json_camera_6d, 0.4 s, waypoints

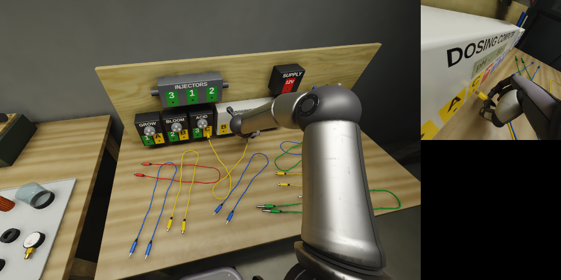R 156 -25 754, -18 30 94, 96 -16 24, 2, tips 15 28 91, 15 47 92, 5 38 53, -9 37 47. Base. Head -12 48. Camera 601, 0 -67 -74
{"arm": {"position": [0.156, -0.025, 0.754], "rotation": [-0.222, -0.941, 0.255, 0.957, -0.161, 0.240], "gripper": 0.002, "thumb": [0.015, 0.028, 0.091], "index": [0.015, 0.047, 0.092], "middle": [0.005, 0.038, 0.053], "ring": [-0.009, 0.037, 0.047]}, "base": [0.000, 0.000, 0.000], "head": [-0.209, 0.836]}

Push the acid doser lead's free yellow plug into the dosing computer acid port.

{"arm": {"position": [0.151, -0.034, 0.761], "rotation": [-0.223, -0.940, 0.258, 0.956, -0.160, 0.244], "gripper": 0.000, "thumb": [0.017, 0.040, 0.085], "index": [0.019, 0.035, 0.085], "middle": [0.005, 0.038, 0.053], "ring": [-0.009, 0.037, 0.047]}, "base": [0.000, 0.000, 0.000], "head": [-0.208, 0.836]}
